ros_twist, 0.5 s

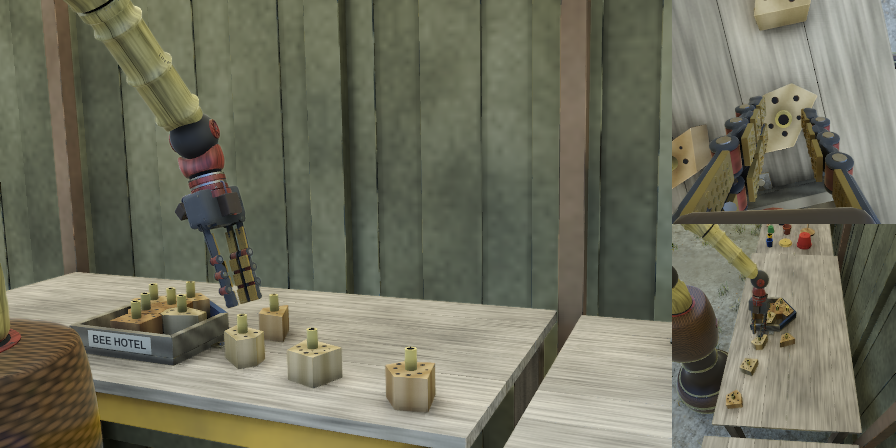R 453 -228 119, -12 -29 -95, -92 39 0, 32. Camera -735 -701 416, 96 24 -15, 24 -97 -3

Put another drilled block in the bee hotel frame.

twist: {linear: {x: 0.004, y: 0.000, z: -0.069}, angular: {x: 0.00, y: 0.00, z: 0.00}}
gripper: {position: 0.032}
